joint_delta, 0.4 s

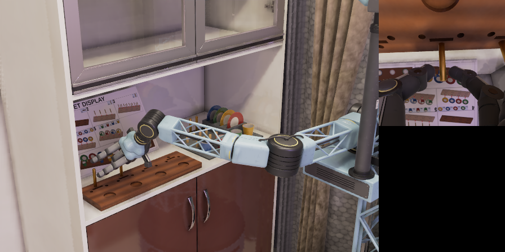R joints -96 88 -97 70 75 58 -59, 626 761 91, 66 7 -74, -2 100 7, 22, tips 0 -23 176, 30 119 162, 0 22 178, -30 119 162. Torso joints 465. Camera -949 1700 970, 72 -58 -37, -63 -77 -1

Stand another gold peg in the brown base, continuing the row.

R484487483528479532517499t500500500i500505496m500500500r500504496 T502
